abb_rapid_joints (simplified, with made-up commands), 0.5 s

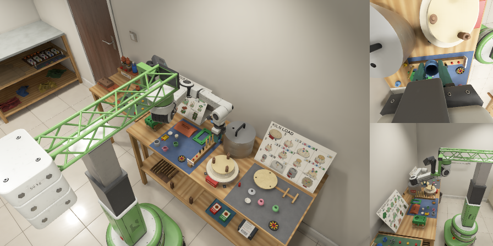R joints -27 76 97 122 -74 -92 -10, 606 -193 1007, 0 0 -100, -100 -8 0, 34. Torso joints 526. Base. Camera -354 -836 2305, 51 49 -71, 67 -74 -4
MoveAbsJ [-27.2,75.6,96.8,122.3,-74.0,-92.3,-9.9], v10, fine, tool0;
g_MoveTo 34.0;
Set_torso [525.7];
Set_base [0.0,0.0,0.0];

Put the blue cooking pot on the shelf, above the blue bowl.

MoveAbsJ [-8.4,68.9,96.1,122.3,-69.0,-96.2,-37.8], v300, fine, tool0;
g_MoveTo 29.1;
Set_torso [526.9];
Set_base [0.1,-0.1,0.0];
